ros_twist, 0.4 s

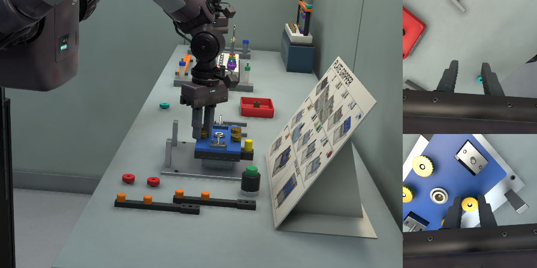R 490 -75 81, 0 0 -100, -61 -79 0, 24. L 441 304 182, 0 0 -100, -74 -67 0, 36. Base. Camera 653 -1411 525, -12 94 -32, 99 14 6

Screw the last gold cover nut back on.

right_twist: {linear: {x: 0.001, y: 0.002, z: 0.002}, angular: {x: -0.01, y: 0.01, z: -1.93}}
right_gripper: {position: 0.000}
left_twist: {linear: {x: 0.000, y: -0.001, z: 0.000}, angular: {x: 0.00, y: 0.00, z: 0.00}}
left_gripper: {position: 0.036}
cmd_vel: {linear: {x: 0.000, y: 0.000}, angular: {z: 0.000}}
